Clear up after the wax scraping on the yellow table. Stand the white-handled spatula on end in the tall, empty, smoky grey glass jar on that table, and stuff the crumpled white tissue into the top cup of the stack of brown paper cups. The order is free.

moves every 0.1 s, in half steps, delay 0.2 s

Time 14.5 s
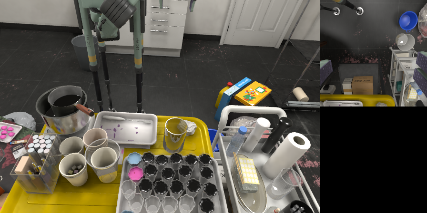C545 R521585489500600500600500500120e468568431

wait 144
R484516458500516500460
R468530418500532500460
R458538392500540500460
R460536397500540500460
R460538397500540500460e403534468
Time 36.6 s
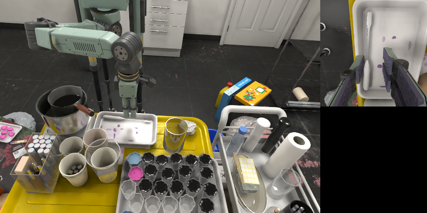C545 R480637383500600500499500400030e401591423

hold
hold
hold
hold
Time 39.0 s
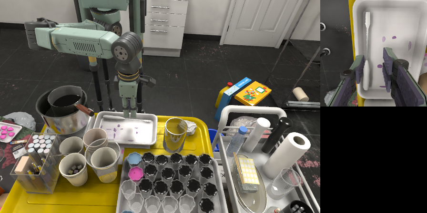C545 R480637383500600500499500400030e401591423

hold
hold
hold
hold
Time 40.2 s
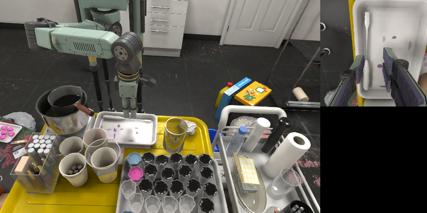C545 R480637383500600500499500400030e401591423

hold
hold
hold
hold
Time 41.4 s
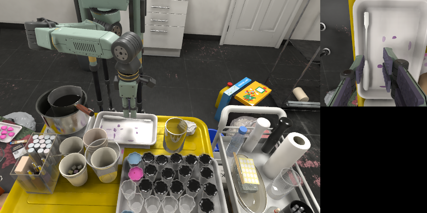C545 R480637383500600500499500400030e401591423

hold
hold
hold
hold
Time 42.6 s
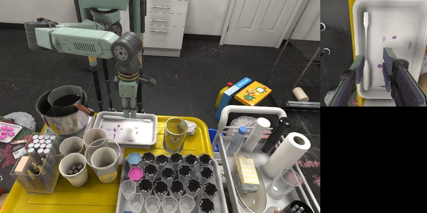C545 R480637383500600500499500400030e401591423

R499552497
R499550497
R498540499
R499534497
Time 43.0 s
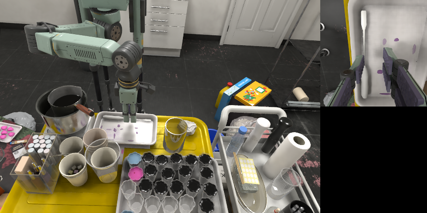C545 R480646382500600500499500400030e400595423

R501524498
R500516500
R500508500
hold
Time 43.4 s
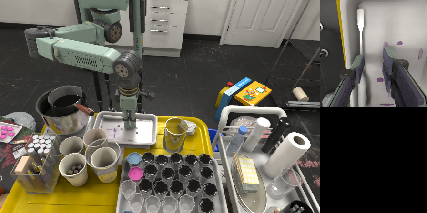C545 R480651382500600500499500400030e399598422

hold
hold
hold
R501504494
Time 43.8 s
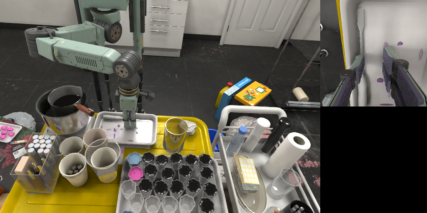C545 R480651382500600500499500400030e399598422

R499504487
R500502480
R499502478
R501502478498500499500
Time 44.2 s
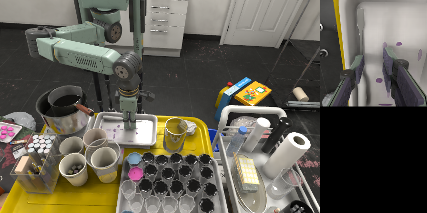C545 R480651380500600501499501400030e400598422

R499502482
hold
R500504496
hold
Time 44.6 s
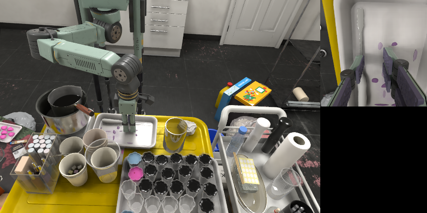C545 R479651377500600500499500400030e401598421

hold
R500492500
R500486500
R499488508498504499500
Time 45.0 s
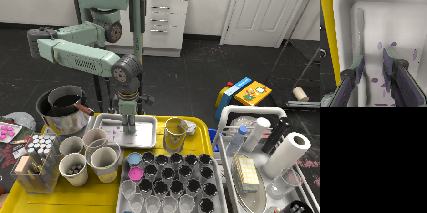C545 R479650376500600500499500400030e401598421

R497494516
R498498514499504502500
hold
hold
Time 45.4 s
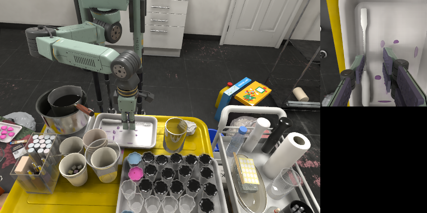C545 R479649379500600499496499400030e400597422

hold
hold
hold
hold
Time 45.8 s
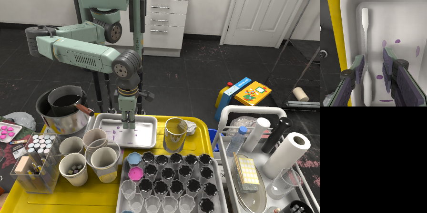C545 R479649379499600499496499400030e400597422

hold
hold
hold
hold
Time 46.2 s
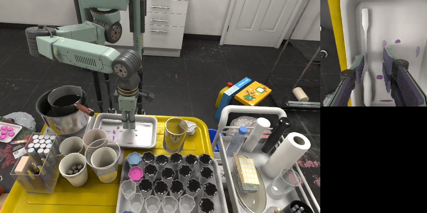C545 R479649379499600499496499400030e400597422

hold
hold
hold
hold
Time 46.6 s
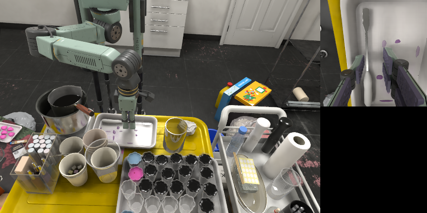C545 R479649379500600499496499400030e400597422

hold
hold
hold
hold
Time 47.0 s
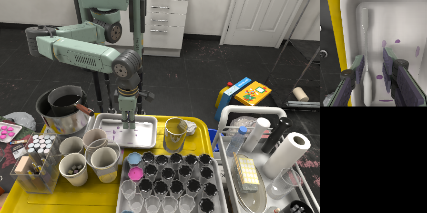C545 R479649379500600499496499400030e400597422

hold
hold
hold
hold
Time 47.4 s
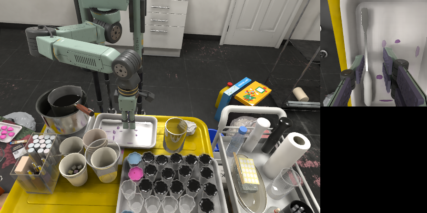C545 R479649379500600499496499400030e400597422

hold
hold
hold
hold
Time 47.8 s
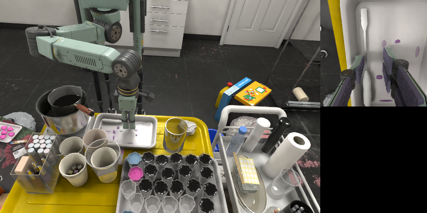C545 R479649379500600499496499400030e400597422

hold
hold
hold
hold
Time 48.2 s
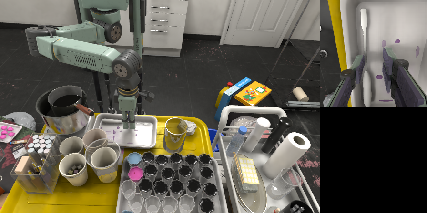C545 R479649379500600499496499400030e400597422

hold
hold
hold
hold
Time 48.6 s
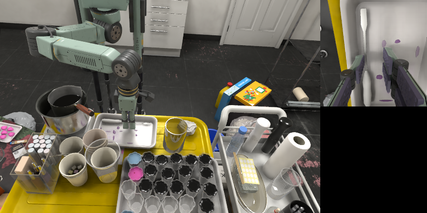C545 R479649379500600499496499400030e400597422

hold
hold
hold
hold
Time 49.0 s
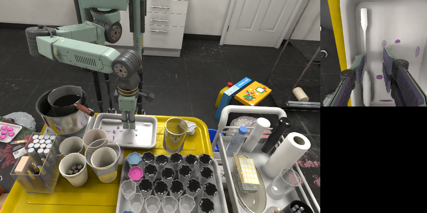C545 R479649379500600499496499400030e400597422

hold
hold
R501506503501498498500
R500514504
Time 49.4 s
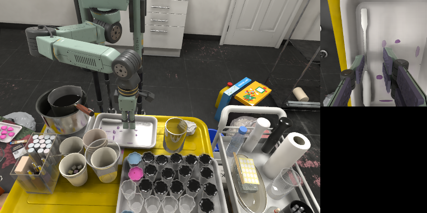C545 R479649379500600499496499400030e400597422

R499518502503500499500
R501518498
hold
R501504498500498500470
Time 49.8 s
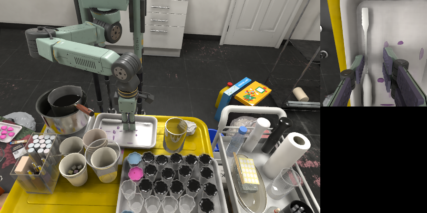C545 R479652379500600501497501400030e400598422

R499502497
R500502496500500500500
hold
R501500498500500500515
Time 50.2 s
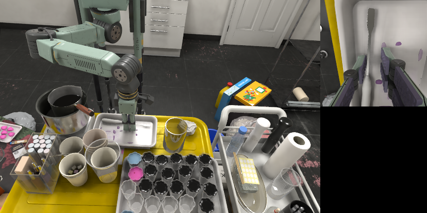C545 R479652378500600501497501400015e400599421

hold
hold
hold
hold
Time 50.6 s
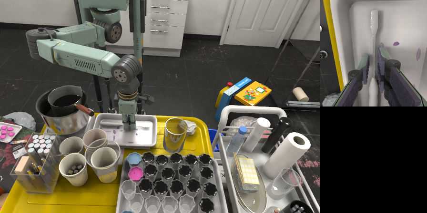C545 R479652378501600501497501400022e400599421

R498502499
R496502500
R478502501
R458502501
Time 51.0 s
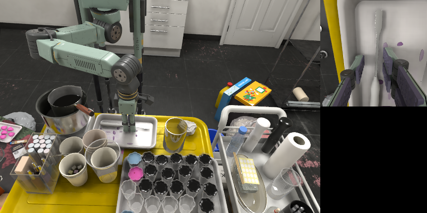C545 R479652378501600500497500400030e400599422

R443502501
R443502501
R443500501
R447500501
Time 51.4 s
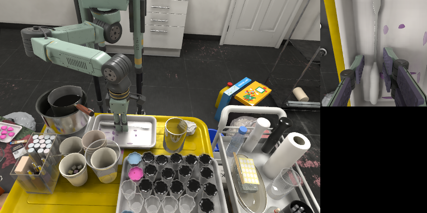C545 R469652379501600500497500400030e393599426

R467502501
R487502501
hold
hold
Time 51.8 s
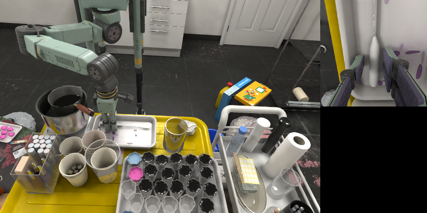C545 R462652379501600500497500400030e388599429

R500500500500500500470
hold
hold
hold
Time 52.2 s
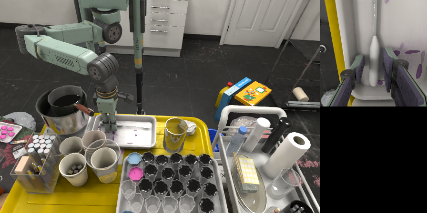C545 R462652379500600500497500400025e388599429

hold
hold
hold
hold
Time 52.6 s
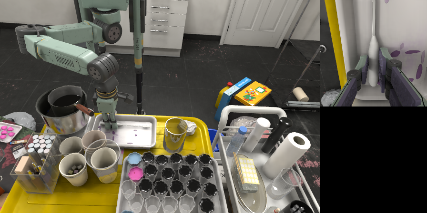C545 R462652379501600500497500400016e388599429

R502478496
R503438493499498502500
R509412484494492508500
R517414472488484517500
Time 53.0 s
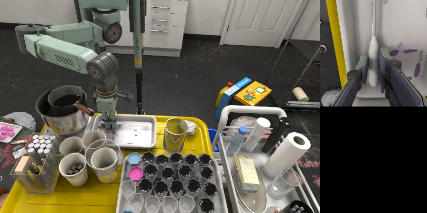C545 R462647378500600500498500400016e389597429

R522422460485478524500
R526430455484476526500
R528430456482474525500
R532430457481474524500
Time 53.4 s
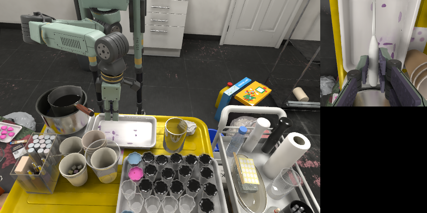C545 R466630371487599491512492401016e400585426

R534430458481474524500
R537434460482476525500
R538436462482476525500
R542442464482474525500
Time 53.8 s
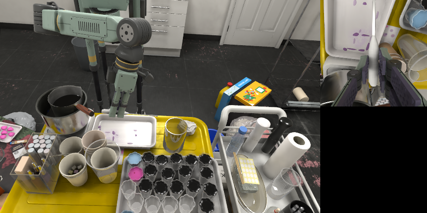C545 R473616362473593475531484406016e414576424

R543446467481474524500
R544452469481474524500e553484499
R545458472481474524500e549498493
R545464476482474525500e545502492
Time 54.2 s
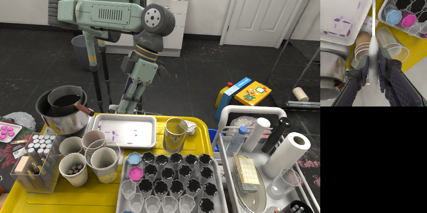C545 R482605355464584459550480416016e427571424

R547468477482474525500e543496497
R548470480482474525500e539494500
R547474483482474525500e535504496
R548480486482476525500e527514492
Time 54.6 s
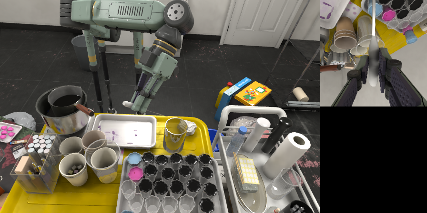C545 R492598351459571443568482429016e436570424

R551484488482474525500e527520488
R552484490483474523500e526514492
R552486490483474523500e522510494
R552488492481474524500e520512494
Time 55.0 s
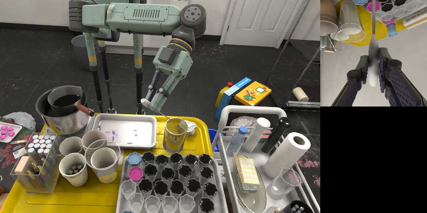C545 R502594348460556428582488444016e442573422

R553492495482474525500e518512495
R553494499482476525500e518512495
R541494501486480518500e511510496
Re502508496
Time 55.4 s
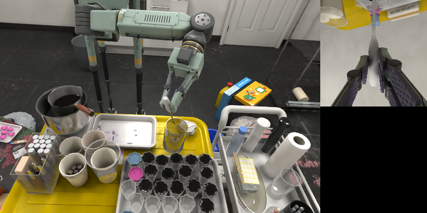C545 R512592347465540415592497461016e447576421

R503500499
R498500499500500500500
hold
hold
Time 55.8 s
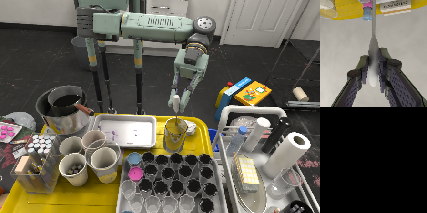C545 R515592347468536412594499466016e447577420

hold
hold
hold
hold
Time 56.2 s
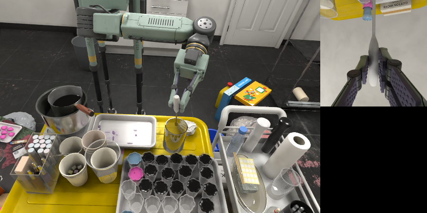C545 R515592347468535412594499466016e447577420

hold
hold
hold
hold
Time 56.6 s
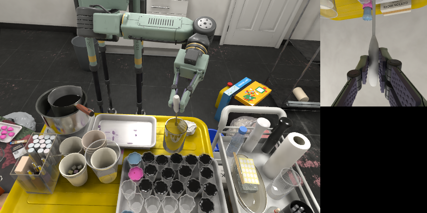C545 R515592347468535412594499465016e447577420

hold
hold
hold
hold
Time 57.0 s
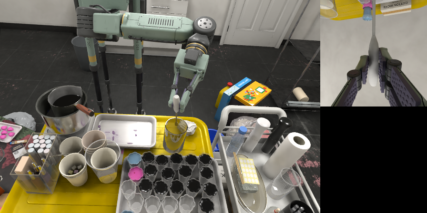C545 R515592347468536412594499465016e447577420

hold
hold
hold
hold
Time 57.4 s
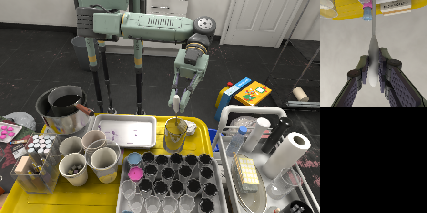C545 R515592347468536412594499465016e447577420

hold
hold
hold
hold
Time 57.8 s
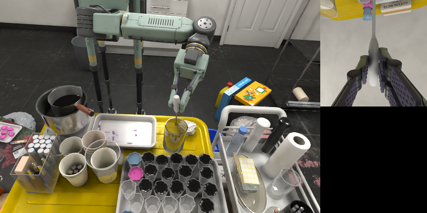C545 R515592347468536412594499465016e447577420

hold
hold
hold
hold
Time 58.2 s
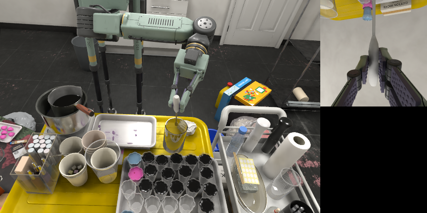C545 R515592347468536412594499465016e447577420

hold
hold
hold
hold
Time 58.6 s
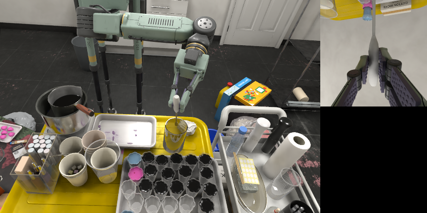C545 R515592347468536412594499465016e447577420

hold
hold
hold
hold
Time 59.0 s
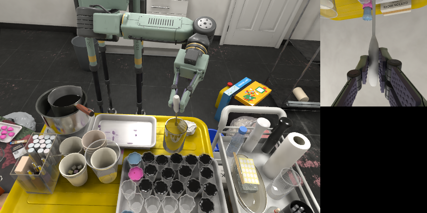C545 R515592347468536412594499465016e447577420

hold
hold
hold
hold
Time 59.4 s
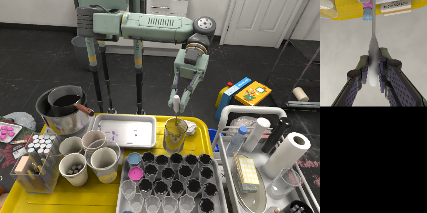C545 R515592347468536412594499465016e447577420

hold
hold
hold
hold
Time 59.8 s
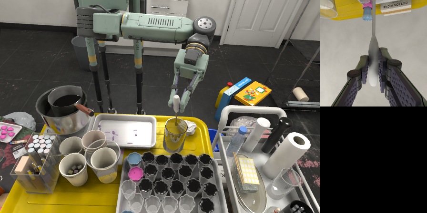C545 R515592347468536412594499465016e447577420

hold
hold
R503534503
R505568509501500503500
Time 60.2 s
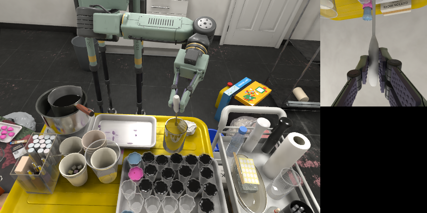C545 R515592347468536412594499465016e447577420

R508590517501500503500
R509588524
R511588529
R509584528e507540484
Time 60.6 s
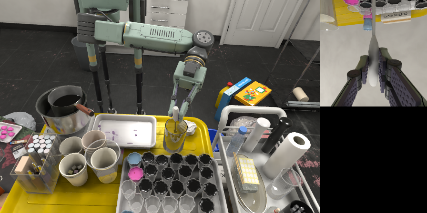C545 R517607350468535412594500466016e447582418

R506564520
R504538511500500500525
R502516505
hold
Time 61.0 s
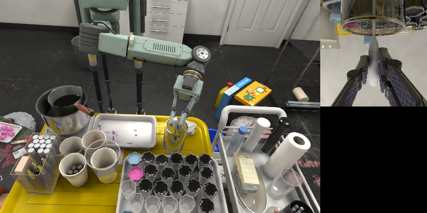C545 R518620354468535412594500466018e448588415

hold
hold
hold
hold
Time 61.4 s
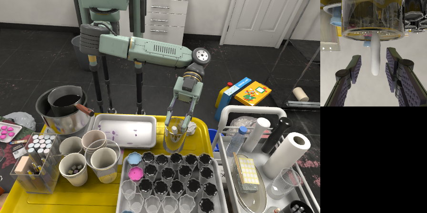C545 R518621354468535412594500466041e449588415

hold
R515484540500500500520
R529470578503500499538
R537472589509502495500
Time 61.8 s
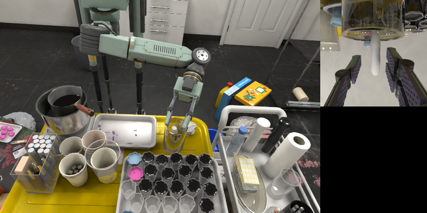C545 R519620357468535412594500465042e449588415

R533486574517506492500
R528504550525508487500
R524510535531508485500
R521514527534510482500
